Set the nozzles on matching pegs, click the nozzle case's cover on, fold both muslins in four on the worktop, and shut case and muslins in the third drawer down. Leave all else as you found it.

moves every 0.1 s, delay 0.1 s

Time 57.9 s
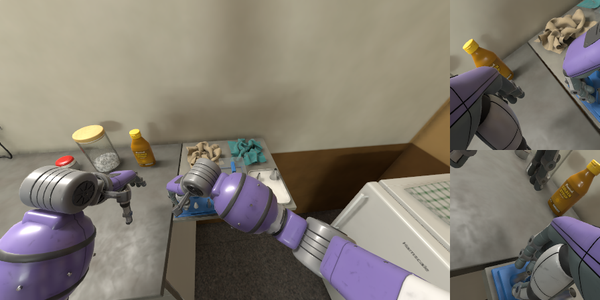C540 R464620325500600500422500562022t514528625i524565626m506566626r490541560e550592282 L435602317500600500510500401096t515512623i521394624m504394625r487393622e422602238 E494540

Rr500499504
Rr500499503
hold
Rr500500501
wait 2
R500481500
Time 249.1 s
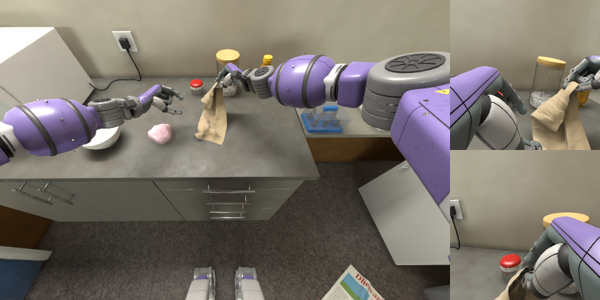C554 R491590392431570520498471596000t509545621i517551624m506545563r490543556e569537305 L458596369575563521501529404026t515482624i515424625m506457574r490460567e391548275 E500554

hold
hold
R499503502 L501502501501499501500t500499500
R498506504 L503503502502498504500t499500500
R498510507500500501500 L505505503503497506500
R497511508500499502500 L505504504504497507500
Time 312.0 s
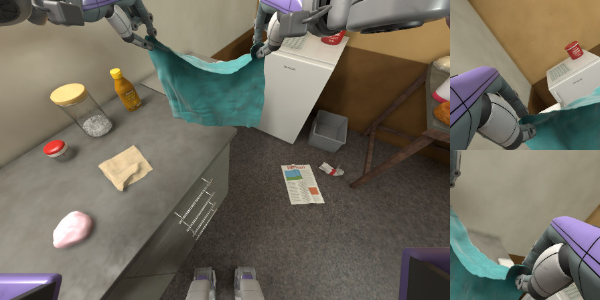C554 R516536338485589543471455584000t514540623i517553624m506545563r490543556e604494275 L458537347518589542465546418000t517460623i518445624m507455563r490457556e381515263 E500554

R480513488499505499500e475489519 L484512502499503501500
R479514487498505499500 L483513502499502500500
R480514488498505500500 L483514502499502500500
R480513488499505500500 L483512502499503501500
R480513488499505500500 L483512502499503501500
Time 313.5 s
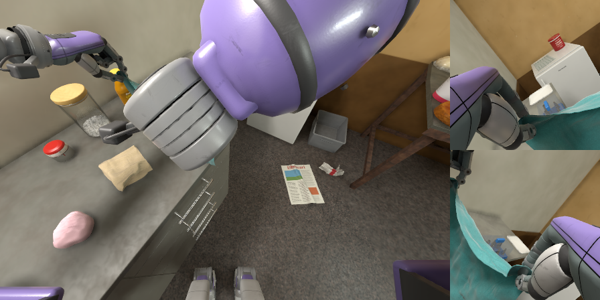C554 R483558318498592539496461592000t514540623i517553624m506545563r490543556e548491301 L431558350521592533451539422000t517460623i518445624m507455563r490457556e376524249 E500554

R496503497500501500500 L496503501500501500500
hold
hold
R500500500
hold
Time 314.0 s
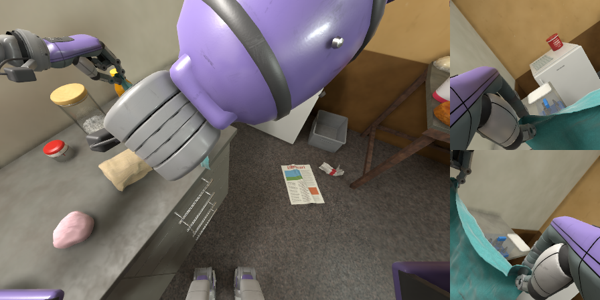C554 R482559317499592539497461592000t514540623i517553624m506545563r490543556e546492301 L430559350521592533451539422000t517460623i518445624m507455563r490457556e375524249 E500554

hold
hold
hold
hold
hold
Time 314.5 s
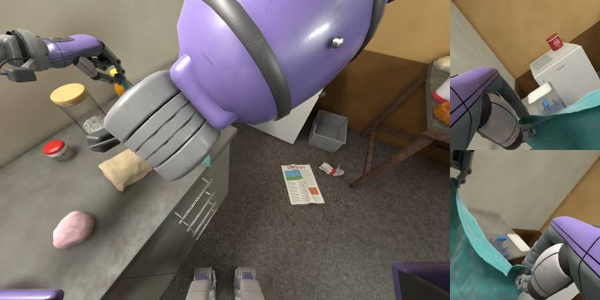C554 R482559317498592539496461592000t514540623i517553624m506545563r490543556e546492301 L430559350521592533451539422000t517460623i518445624m507455563r490457556e375524249 E500554

hold
hold
hold
hold
hold
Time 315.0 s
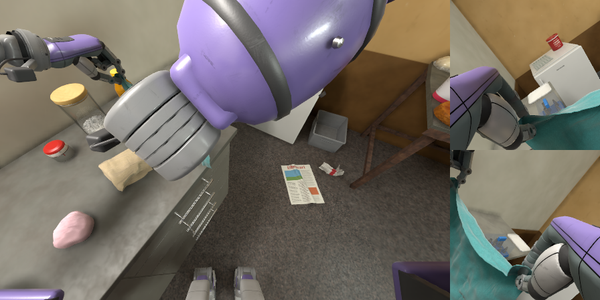C554 R482559317498592539496461592000t514540623i517553624m506545563r490543556e546492301 L430559350521592533451539422000t517460623i518445624m507455563r490457556e375524249 E500554

hold
hold
hold
hold
hold
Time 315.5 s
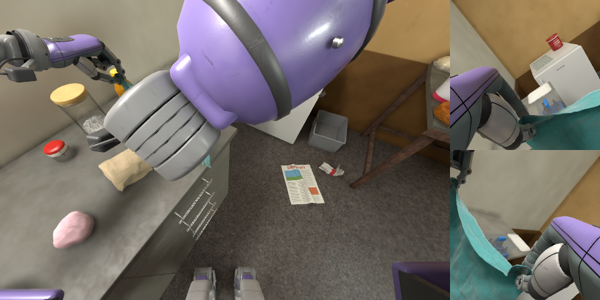C554 R482559317498592539497461592000t514540623i517553624m506545563r490543556e546492301 L430559350521592533451539422000t517460623i518445624m507455563r490457556e375524249 E500554

hold
hold
hold
hold
hold
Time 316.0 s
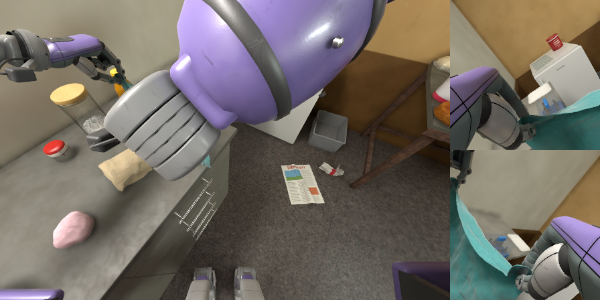C554 R482559317498592539497461592000t514540623i517553624m506545563r490543556e546492301 L430559350521592533451539422000t517460623i518445624m507455563r490457556e375524249 E500554

hold
hold
hold
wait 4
R502506502e499500500 L501506502
R503512505 L503513505
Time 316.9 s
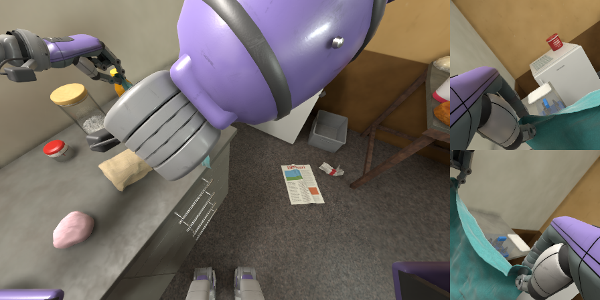C554 R482559317498592539496461592000t514540623i517553624m506545563r490543556e546492301 L430559350521592533451539422000t517460623i518445624m507455563r490457556e375524249 E500554

R505518508 L505519508
R507521510 L506521510e504499513
R508523513 L508522513
R509521515 L509520515
R510519516501500500500 L510520515
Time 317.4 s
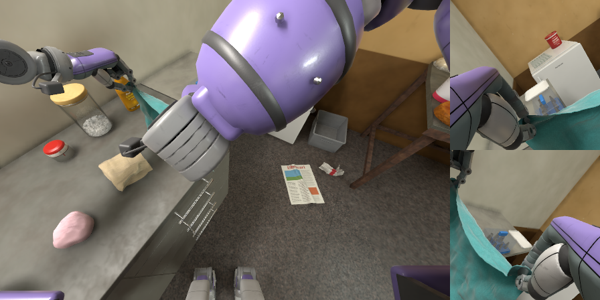C554 R485570323499592539496461592000t514540623i517553624m506545563r490543556e548498304 L433569356521592533451539422000t517460623i518445624m507455563r490457556e378525257 E500554

R511518516e512516505 L511518516501500499500
R511517516e516522506 L511518517
R511517516501500500500e519526506 L510518517501500500500
R511517517e519526504 L510517517501500500500
R511518517501500501500 L511517517
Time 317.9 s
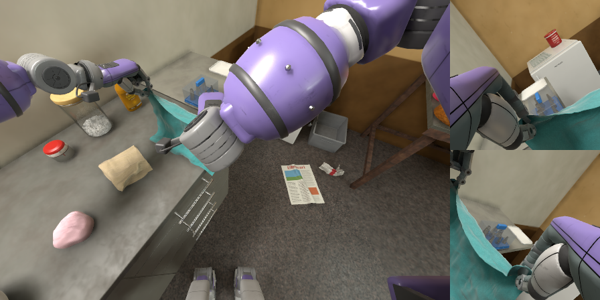C554 R491579331499591540496460591000t514540623i517553624m506545563r490543556e557510307 L439579365522592534451540423000t517460623i518445624m507455563r490457556e383527268 E500554

R511518517501500501500 L511518517501500499500
R511518517502500500500 L510518517
R511518517 L510518517501499500500
R511518517501500500500 L511519518501499500500
R512517517 L511518518502500499500
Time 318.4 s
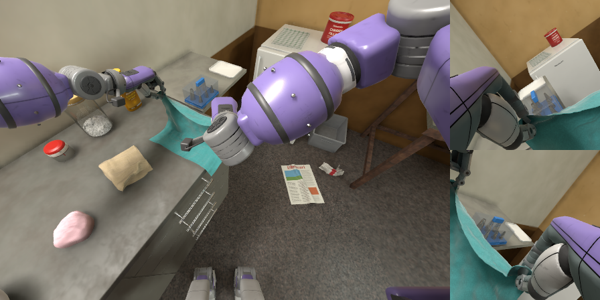C554 R496588340499591542496458591000t514540623i517553624m506545563r490543556e562516307 L444588373522591535451542423000t517460623i518445624m507455563r490457556e388531276 E500554

R512517518501500500500 L510517517
R511517517501500500500e512519499 L509517517
R510517517e512520498 L510516518501500500500
R511518517502500501500e512521497 L511518518502500500500
R512517518e513521496 L511517519502499499500
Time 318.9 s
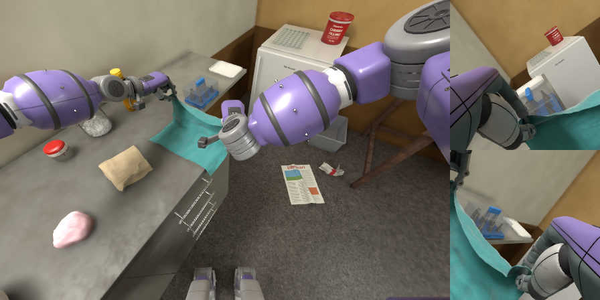C554 R502597349499590543497457590000t514540623i517553624m506545563r490543556e567524307 L450597382524590536452543424000t517460623i518445624m507455563r490457556e396541284 E500554

R512518517502500500500e511520496 L511519518502499499500
R512516518502500500500e510519496 L511516518502500499500
R511515518502500500500e510520495 L510516518502500499500
R511516516 L510517516
R509512513502500500500 L509512514
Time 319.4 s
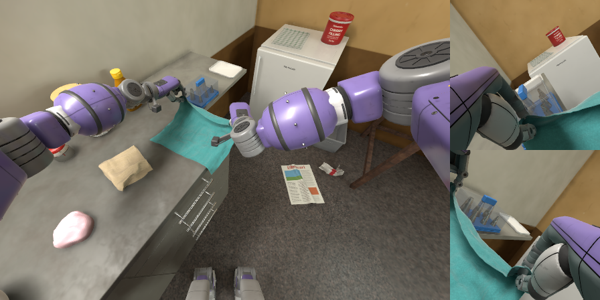C554 R509607359499589546497454588000t514540623i517553624m506545563r490543556e573535304 L456607392525589539453547425000t517460623i518445624m507455563r490457556e409556289 E500554

R506509510 L506509510501500500500
R503505505 L503506504
R501501501
L500500500501499500500
hold
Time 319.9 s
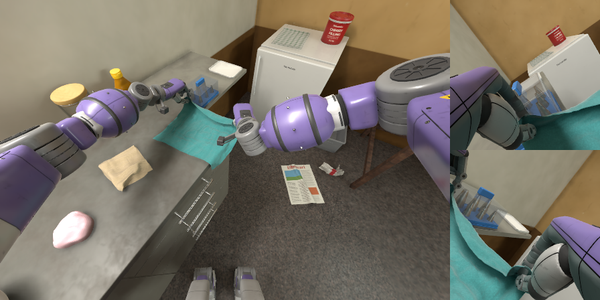C554 R512611364499588548497452588000t514540623i517553624m506545563r490543556e574538304 L459611397526588540453548426000t517460623i518445624m507455563r490457556e417561291 E500554

L500500500500500500500
hold
hold
hold
hold
R498497497498500500500 L498497498499502501500
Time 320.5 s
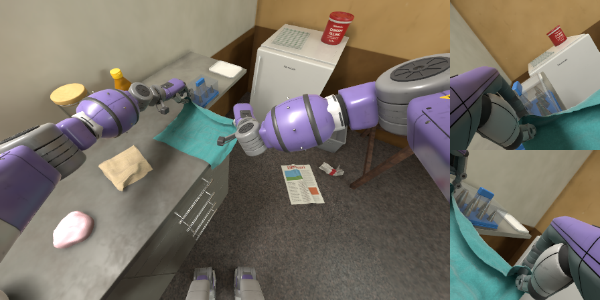C554 R512611364499588548497452588000t514540623i517553624m506545563r490543556e574538304 L459611397525588541453548426000t517460623i518445624m507455563r490457556e417561291 E500554

R496495494496500500500 L496493494498503501500
R494492492495500500500 L493489491497504502500
R492492490494500500500 L493488488496505503500
R491492488493500500500 L492488487495505503500
R491494487492500500500e496488503 L491490486495504503500
